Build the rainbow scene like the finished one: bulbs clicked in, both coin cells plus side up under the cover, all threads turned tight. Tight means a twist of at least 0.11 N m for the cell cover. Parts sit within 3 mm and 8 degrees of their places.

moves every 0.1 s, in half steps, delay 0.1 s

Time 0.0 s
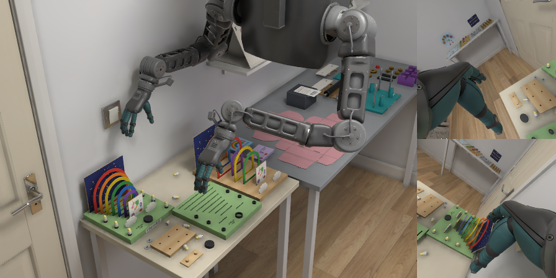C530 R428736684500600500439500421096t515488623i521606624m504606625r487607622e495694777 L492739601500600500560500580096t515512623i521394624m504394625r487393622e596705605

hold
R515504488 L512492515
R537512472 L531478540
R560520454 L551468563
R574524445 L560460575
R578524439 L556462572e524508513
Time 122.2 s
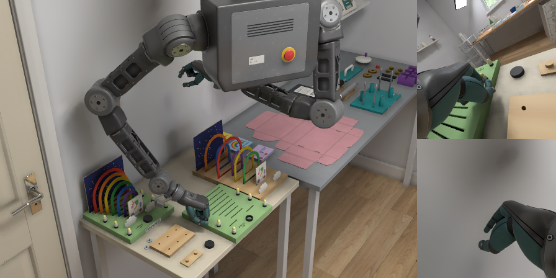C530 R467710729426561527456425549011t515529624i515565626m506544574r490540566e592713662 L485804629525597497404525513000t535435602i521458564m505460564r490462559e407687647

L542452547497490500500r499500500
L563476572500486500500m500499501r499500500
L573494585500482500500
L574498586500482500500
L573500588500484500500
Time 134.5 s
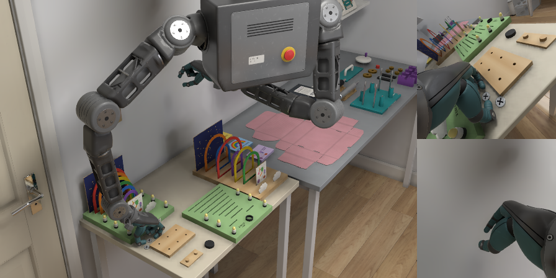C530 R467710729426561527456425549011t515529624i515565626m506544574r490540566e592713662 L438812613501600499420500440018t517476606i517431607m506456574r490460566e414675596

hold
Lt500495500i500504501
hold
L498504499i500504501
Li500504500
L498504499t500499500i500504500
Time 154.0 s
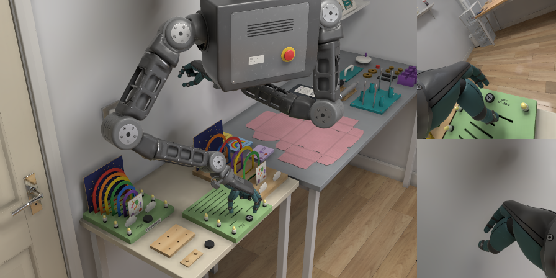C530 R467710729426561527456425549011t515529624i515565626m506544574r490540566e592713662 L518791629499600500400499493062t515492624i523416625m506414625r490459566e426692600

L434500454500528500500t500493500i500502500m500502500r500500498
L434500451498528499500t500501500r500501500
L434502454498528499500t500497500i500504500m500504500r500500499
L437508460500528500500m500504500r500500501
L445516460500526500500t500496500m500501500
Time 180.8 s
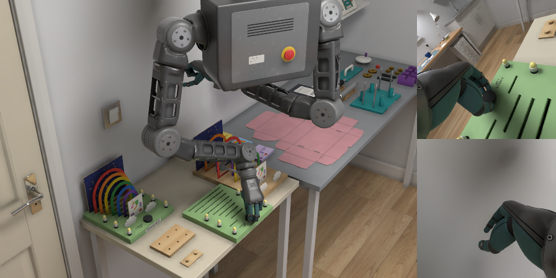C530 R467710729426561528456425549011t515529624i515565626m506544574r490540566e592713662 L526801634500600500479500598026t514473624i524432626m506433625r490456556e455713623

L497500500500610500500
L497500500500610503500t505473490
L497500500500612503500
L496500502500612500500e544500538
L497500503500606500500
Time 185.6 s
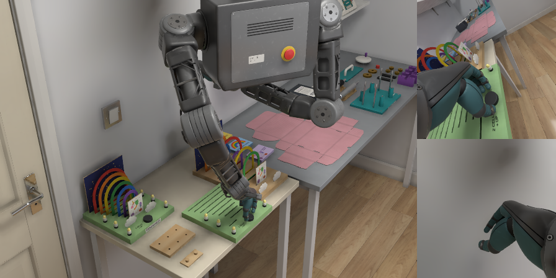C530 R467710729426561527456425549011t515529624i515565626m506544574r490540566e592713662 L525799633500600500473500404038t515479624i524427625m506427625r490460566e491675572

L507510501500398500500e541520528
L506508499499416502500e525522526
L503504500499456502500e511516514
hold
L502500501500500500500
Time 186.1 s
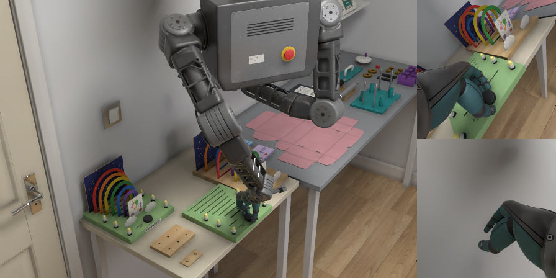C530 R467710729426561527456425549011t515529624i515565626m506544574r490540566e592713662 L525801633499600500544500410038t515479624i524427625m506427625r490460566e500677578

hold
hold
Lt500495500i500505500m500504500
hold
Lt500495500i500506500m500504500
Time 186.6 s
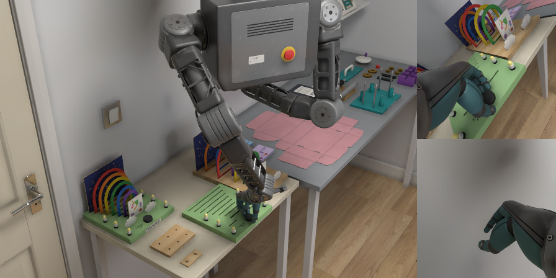C530 R467710729426561527456425549011t515529624i515565626m506544574r490540566e592713662 L526801633499600500544500410036t515478624i524428626m506428625r490460566e500677578

Lt500496500i500506500m500501500
Lt500500499i500501500
Lt501490497i499505498m500505498r500500499
Lt502480494i498509497m500510497r500500497
Li498510497
L500500500500508500500r500500497
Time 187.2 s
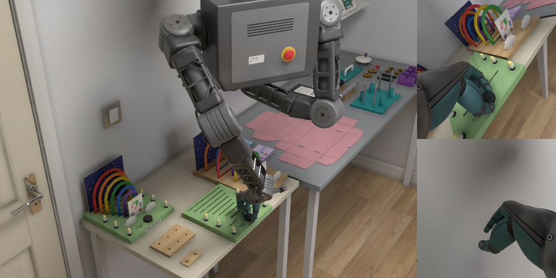C530 R467710729426561527456425549011t515529624i515565626m506544574r490540566e592713662 L526801633499600500544500410027t515474624i524433625m506431625r490460565e500677578

L500500500500544500500t501481495r500500497e433516484
L501500498500584500500e385526476
L498500499500608500500t502479493i499510497m499510496r500499497e388518479
L500500500500610500500t502480494i499510497r500499497
L500500503500606500500t502478493i498511497m499511496
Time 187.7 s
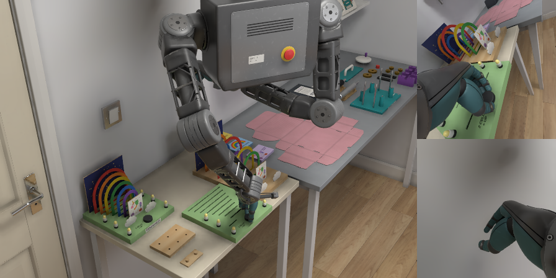C530 R467710729426561527456425549011t515529624i515565626m506544574r490540566e592713662 L526801633499600500496499400026t515473624i524434625m506431625r490460560e484681574

L502498504501598498500t502475492i498512497m500512496r500499498e540484499
L503498503501598498500t502473491i498513496r500499498e508508506
L499500502500606500500e448538517
L497502500499610502500t501473491r500499499
L498502499497612500500
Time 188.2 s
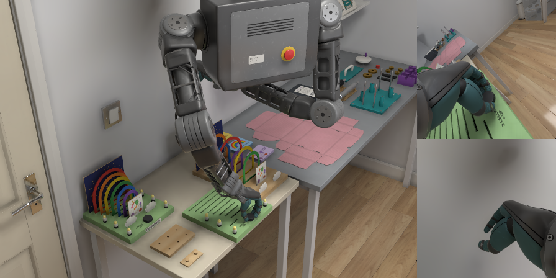C530 R467710729426561527456425549011t515529624i515565626m506544574r490540566e592713662 L526801633499600500418500442025t516473624i524434625m506432625r490458556e482681574

L500500500498612499500
L500500500498612499500e439570569
L500502500500612500500
L502502501500612500500e476564584
L502502501497594500500
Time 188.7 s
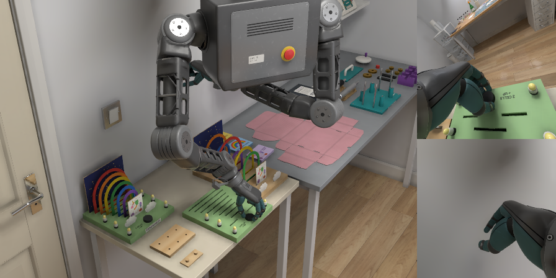C530 R467710729426561528456425549011t515529624i515565626m506544574r490540566e592713662 L525802633499600500407499536025t515473624i524435625m506432625r490457556e465698589

L503502500497568500500
L504500498498548499500
L504500498500540500500
L504502498500540500500
L504502498499540502500
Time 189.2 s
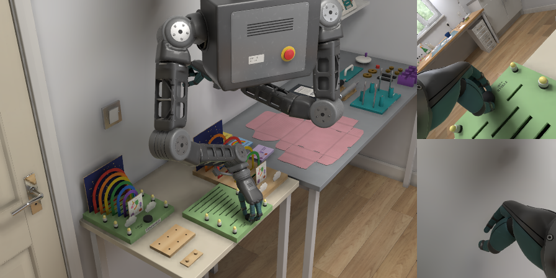C530 R467710729426561528456425549011t515529624i515565626m506544574r490540566e592713662 L525802634499600500444499583025t515473624i524435625m506432625r490457556e463707603

L504502498497540500500
L505502497498540499500e513512529
L504502495500540500500
L504502495500540500500
L504502495500540500500
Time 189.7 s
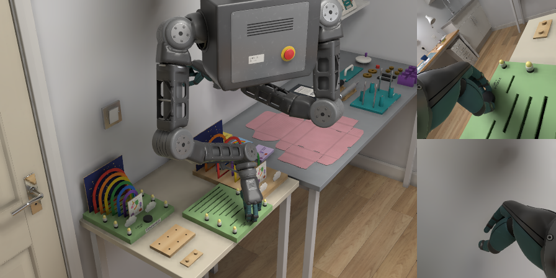C530 R467710730426561528456425549011t515529624i515565626m506544574r490540566e592713662 L525802634499600500477500597025t515473624i524435625m506432625r490457556e465710610

L504502495498540499500
L504502495497540500500
L504502495499540502500
L505502494500540500500t500474491i498511497m500512495
L503502493500540500500
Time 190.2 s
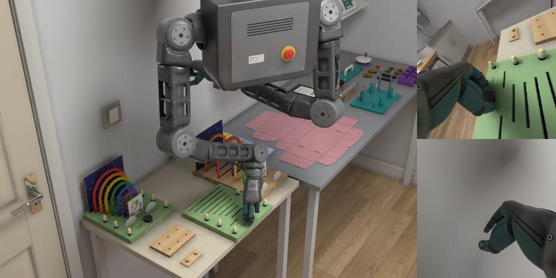C530 R467710730426561528456425549011t515529624i515565626m506544574r490540566e592713662 L525802635499600500513500599025t516473624i524435625m506432625r490457556e466713618

L503502493500540500500
L503502493500540500500
L504502495498540499500
L503502497497542500500e516504515
L503502497500534500500
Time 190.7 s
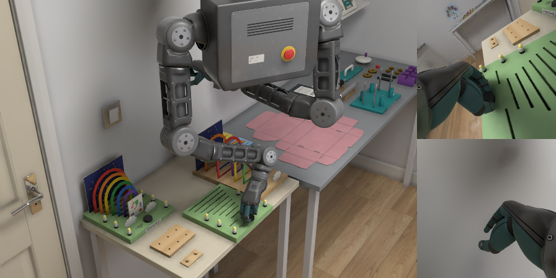C530 R467710729426561527456425549011t515529624i515565626m506544574r490540566e592713662 L525802634500600500547500588025t517473624i524435625m506433624r490457556e468714624

L504502495500524500500t498473490
L503502497500516500500
L503502497500514500500t496473490m501510496
L501500498500500500500
hold
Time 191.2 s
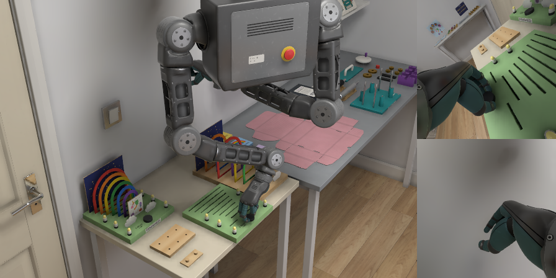C530 R467710729426561527456425549011t515529624i515565626m506544574r490540566e592713662 L525802635499600500565501576024t518473624i524435625m506433624r490457556e470715626

Lt495474491m500511496
hold
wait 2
L500500497500506500500
L500500497500512500500
L501502496500512500500
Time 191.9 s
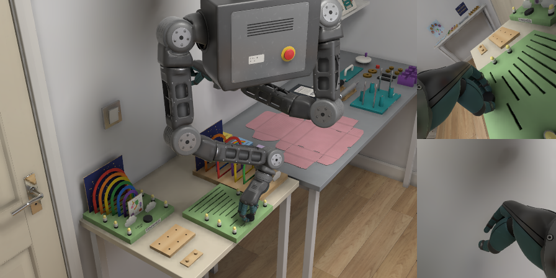C530 R467710730426561527456425549011t515529624i515565626m506544574r490540566e592713662 L525801635499600500565501576025t517473624i524436625m506432625r490457556e470715626

hold
L504500495t495474490i499509497m500512496
hold
hold
hold
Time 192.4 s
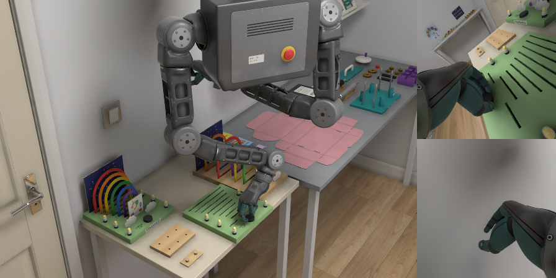C530 R467710730426561527456425549011t515529624i515565626m506544574r490540566e592713662 L525801635499600500568501573023t514472624i524438624m507431625r490457556e470715627

L501500498i499507498m499514495
hold
hold
hold
L501500498t498476491i499505498m500514494
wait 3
Lt499477492m500514495
Lt499489497i499503499m500507498
Lt500501500i500499500m499500500
Lt500502500i500498500m500498500
L500500500t500504500i500496500m500496500
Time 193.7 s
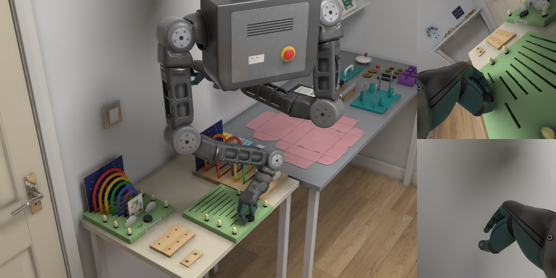C530 R467710729426561527456425549011t515529624i515565626m506544574r490540566e592713662 L525801635499600500568501574025t514473624i524437624m506430625r490457556e470715627

Lt500507500i500491501m501493500r500501503
Lt500508500i500490501r500502506
Lt500504500m500500501r500503507
Li500497500m500502500r500501506
L501496498r500500504
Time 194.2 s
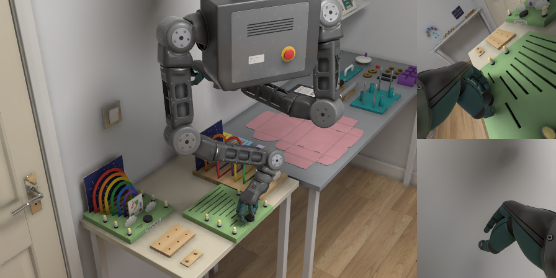C530 R467710729426561527456425549011t515529624i515565626m506544574r490540566e592713662 L525801635499600500568501573042t514481624i524426625m507423625r490459561e470715627

L503488497
L504480495
L503474497r500500501
L500480500
L500490500
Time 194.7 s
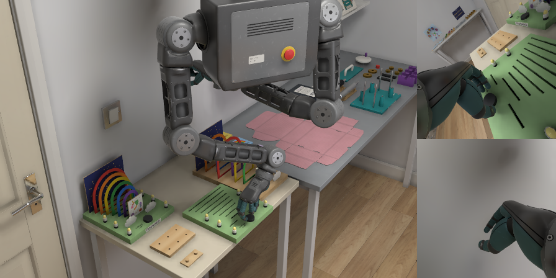C530 R467710729426561527456425549011t515529624i515565626m506544574r490540566e592713662 L525798634499600500568501573041t514481624i524426625m506425625r490459566e469715626

hold
hold
L500502500
L501510498
L503520497
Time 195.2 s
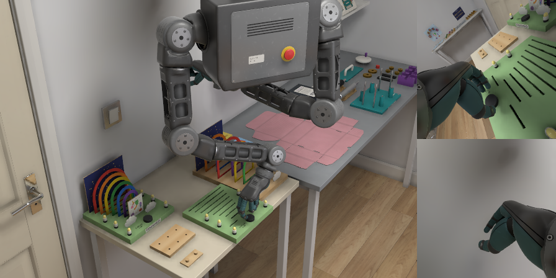C530 R467710729426561527456425549011t515529624i515565626m506544574r490540566e592713662 L525797634499600500568501573041t514481624i524426625m506425625r490460566e469715626

L504524495501500498500
L501524496
L500516497
hold
hold
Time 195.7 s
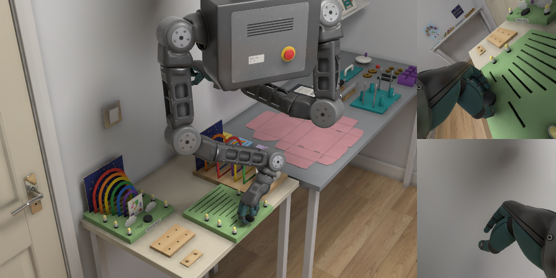C530 R467710729426561527456425549011t515529624i515565626m506544574r490540566e592713662 L526802633500600500568500573041t514481624i524426625m507425625r490460566e471715626

hold
Lt501496500i500504500m500505500
hold
Li500504500m500505500
Lt500497500i500504500m500505500
Li500504500m500505500
Lt500497500i500504500m500505500
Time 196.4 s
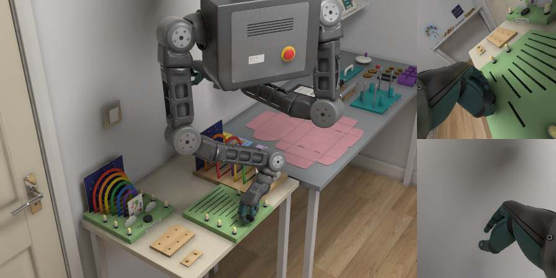C530 R467710729426561527456425549011t515529624i515565626m506544574r490540566e592713662 L526802633500600500568500573032t515477624i524430625m506431625r490460566e471715626

Lt500502500i500504500m500499500
L500500500i500502500
Lt501490498i499504499m500505498r500500499
Lt502479495i498508497m499511496r500500497
Lt501483496i498507498m499509497
Lt501483496i499508498m499509497r500500497
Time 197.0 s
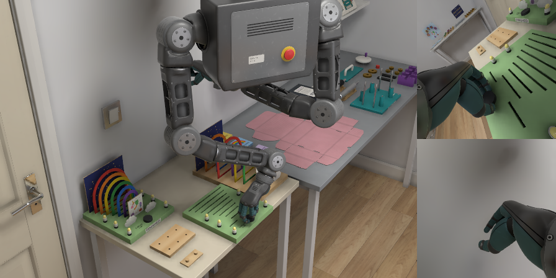C530 R467710729426561527456425549011t515529624i515565626m506544574r490540566e592713662 L526802633500600500568500573027t515475624i524434625m506434625r490459564e470715626

L501500498500510500500t501482496i499509498r500500497
L501500498500528500500t501481495m500510496
L500500500500542500500m500510497r500500497
L500500500500544500500t500478493i498511496m500511496
L500500500500536500500t498475492i498513496m500512496r500499497
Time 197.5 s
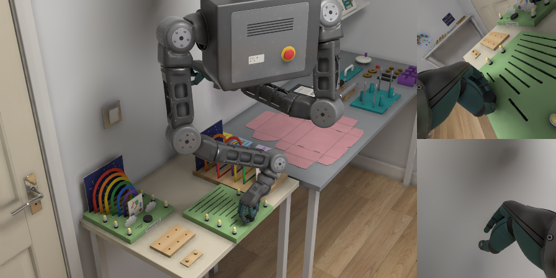C530 R467710729426561527456425549011t515529624i515565626m506544574r490540566e592713662 L526802633500600500579500561026t518475624i524434625m506435625r490459560e471715628

L499500502500524500500t497473491i498514495m500512495r500499497
L499500502500514500500
L500500500500496500500r500499498
Lt496473491
hold
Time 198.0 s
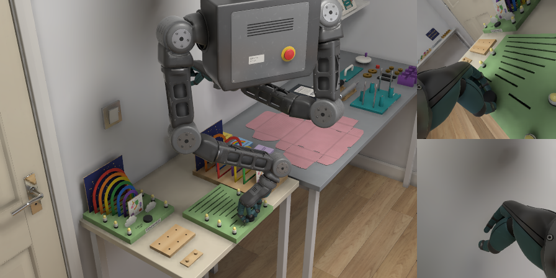C530 R467710729426561527456425549011t515529624i515565626m506544574r490540566e592713662 L526802633500600500588500547025t518475624i523434625m505436625r490458556e472715630

L500500500
hold
L500500500500504500500t496474491i499514496r500499500
L500500500500510500500
L500500500500512500500
L499500502500508500500t495474491m501511496
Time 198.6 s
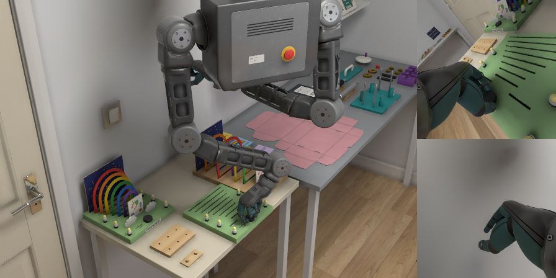C530 R467710729426561527456425549011t515529624i515565626m506544574r490540566e592713662 L526802633500600500589500546025t517475624i524434625m505436625r490457556e472715630

hold
hold
hold
hold
hold
Lt497476492i498512496m500511495
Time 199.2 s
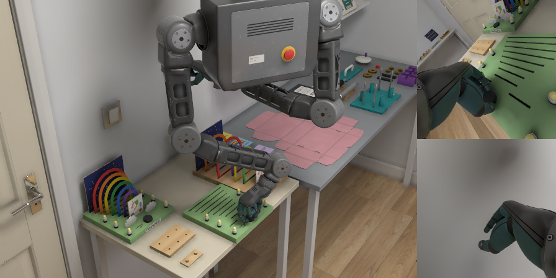C530 R467710729426561527456425549011t515529624i515565626m506544574r490540566e592713662 L526802633500600500590500544026t515475624i525434625m506435625r490457556e472715630

Lt498489497i499505498m500505498
Lt500501500i500499500m500499500
Lt500502500i500497500m500497500
Lt500504500i500496500m500496500
L500500500500502500500t500506500i500493500m500492500r500501503
Lt500505500i499495500m500493500r500501505
Lt500502500r500501505
Lt500499500m500499500r500501505
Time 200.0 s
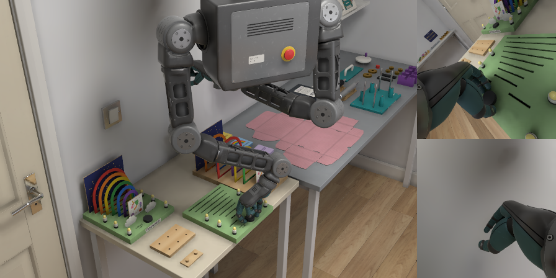C530 R467710729426561527456425549011t515529624i515565626m506544574r490540566e592713662 L526802633500600500590500543040t515482624i525427625m506427625r490458558e472715631

L500494500r500501505
L500486500r500501504
L500478500r500501503
L500474500
L500480500
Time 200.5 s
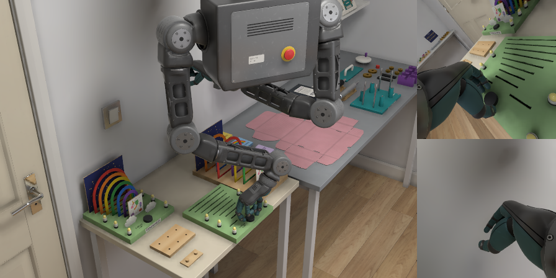C530 R467710729426561527456425549011t515529624i515565626m506544574r490540566e592713662 L526799633501600500590499543040t515481624i524426625m506426625r490459565e471715630

hold
hold
hold
L492468494509484502500
L486440489517470504500
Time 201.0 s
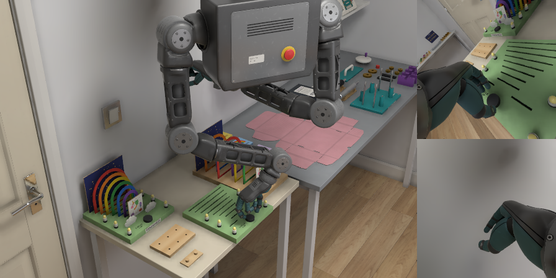C530 R467710729426561527456425549011t515529624i515565626m506544574r490540566e592713662 L526796633500600501590499544040t515481624i524426625m506426625r490460566e470715630

L483436486519468505500
L488450490515474504500
L495458493513476500500e495486439
L493460492512478502500e513470395
L489456486512478504500e518462389
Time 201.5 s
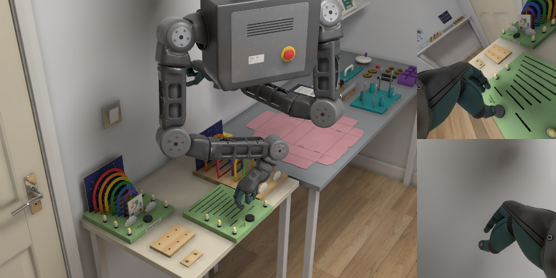C530 R467710730426561527456425549011t515529624i515565626m506544574r490540566e592713662 L523782632497599514576493565040t515481624i524426625m506426625r490460566e464713620

L483436486519468505500e518450386
L477416484526454506500e514440385
L473418476529444508500e507438400
L468436476531438512500
L465462477531434512500
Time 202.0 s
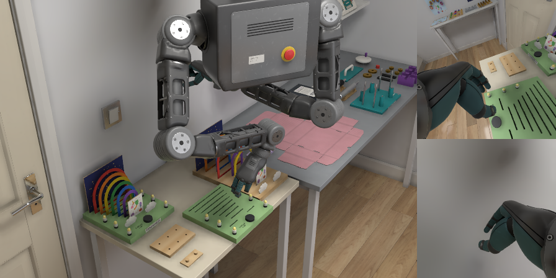C530 R467710729426561527456425549011t515529624i515565626m506544574r490540566e592713662 L517764628483594529549483586040t515481624i524426625m506426625r490460566e467700592

L463484475530432511500
L463496475528432510500
L463500475526432509500
L463502475525432510500
L462502477524432509500e488458464
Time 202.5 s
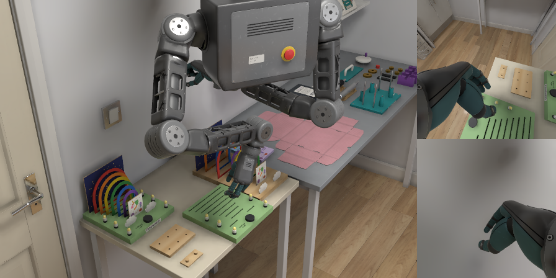C530 R467710729426561527456425549011t515529624i515565626m506544574r490540566e592713662 L506761622455583533496462592040t515481624i524426625m506426625r490460566e463690581

L462502480522432510500e491456467
L462502480521430509500e478466477
L462502480518430509500e455482495
L461502481518430509500e434494508
L458500482515430510500e424494518
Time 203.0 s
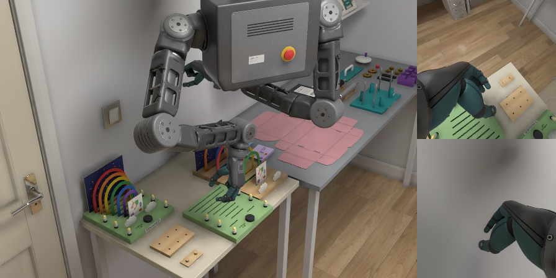C530 R467710729426561527456425549011t515529624i515565626m506544574r490540566e592713662 L495761615433574512450444566040t515481624i524426625m506426625r490460566e457681574

L460500480514430509500e418492521
L458500482512428510500e424482518
L458500482512428510500e424476518
L457500483510428510500e418470521
L457502483508430509500e420466525
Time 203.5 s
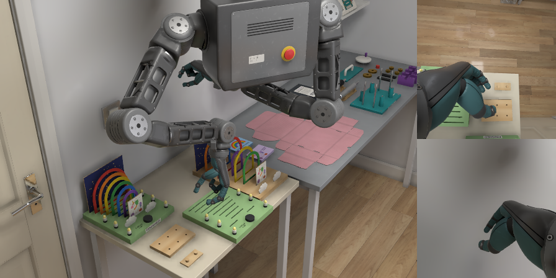C530 R467710729426561527456425549011t515529624i515565626m506544574r490540566e592713662 L485761609431568477428433518040t515481624i524426625m506426625r490460566e437678579

L470500489503452505500e448474517
Le479488506
L501500498500496500500
hold
hold
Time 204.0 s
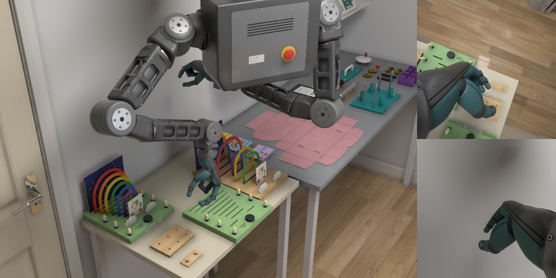C530 R467710729426561527456425549011t515529624i515565626m506544574r490540566e592713662 L480761607437567460428430496040t515481624i524426625m506426625r490460566e426673582

L481500492503472503500e462482521
L463502485505444507500e424462539
L453512485505438509500e429456537
L469520488505448507500e453466526
L485516493503470503500e475480515
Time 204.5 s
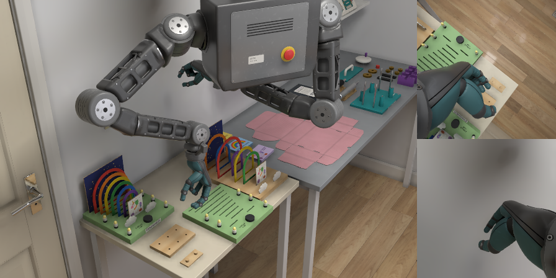C530 R467710729426561527456425549011t515529624i515565626m506544574r490540566e592713662 L474763603453566442439428468040t515481624i524426625m506426625r490460566e414666589

L491508498502488501500
hold
hold
hold
Rt500496501i500506501m500500504
Rt500484502i500519502m499501521
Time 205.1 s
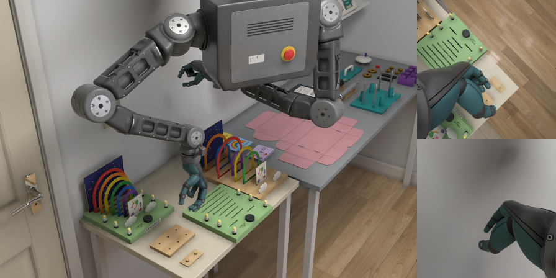C530 R467710729426561527456425549011t515529625i515565626m506544574r490540566e592713662 L473764603456566440441428464040t515481624i524426625m506426625r490460566e413665590

Rt500470501i502530501m498522542
Rt500465498i506531498m500555545
Rt500474496i506521496m501554527
Ri506510497m502540507
Rm501517500
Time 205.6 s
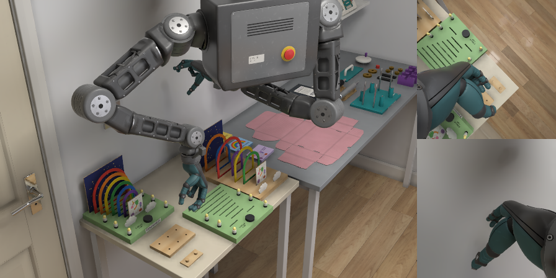C530 R467710729426561527456425549093t515490624i521601626m506595626r490540566e592713662 L473764603455566440441428464040t515481624i524426625m506426625r490460566e413665589

hold
hold
hold
R505510497500500497500
R517532485496500492500
R538562469491500482500e544492484
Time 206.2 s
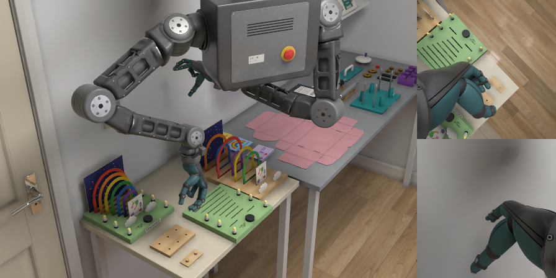C530 R468711729427562527455425549096t515488623i523601626m506606626r490540566e593713662 L473764603455566440441428464040t515481624i524426625m506426625r490460566e413665589

R560588451489500473500e568484480
R583610436486500466500e587474475
R605622421485500462500e599460470
R626622409483500458500e611448471
R640610400485502455500e614438477
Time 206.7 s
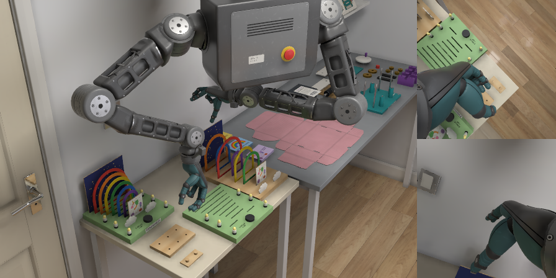C530 R489738713446582519438446556096t515488623i523601626m506606626r490540566e610707656 L473764603456566440441428464040t515481624i524426625m506426625r490460566e413665590

R647594398487502456500e612428483
R645572401489502460500e604422492
R638550409492502465500e594420502
R624530420496500471500e581426509 L500500500
R603516434496500476500e566434510
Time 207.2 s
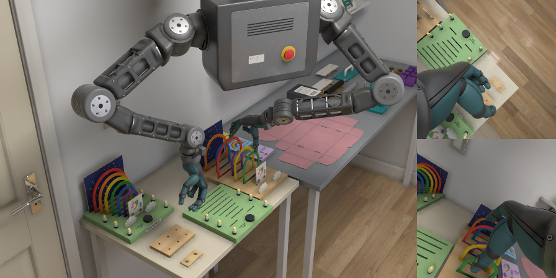C530 R526758688478597511425476561096t515487623i523601626m506606626r490540566e638688652 L473764603456566440441428464040t515481624i524426625m506426625r490460566e413665590

R579506451498500483500e548448513
R555500464499500489500e534462512
R529500480e519478508
R511500493
R501500498
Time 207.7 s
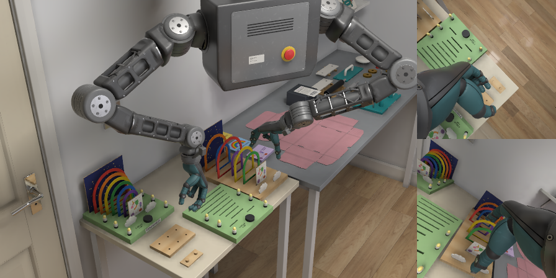C530 R542759678488599509423485562096t515487623i523601626m506606626r490540566e650676655 L473764603456566440441428464040t515481624i524426625m506426625r490460566e413665590

hold
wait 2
Rt500513502i501496500m500493500
R499506502t500518502i501491500m500488500e502510517
R499532502i500493499m500489500e495524525
R499562502t500511500i500496498m500489500e486532514
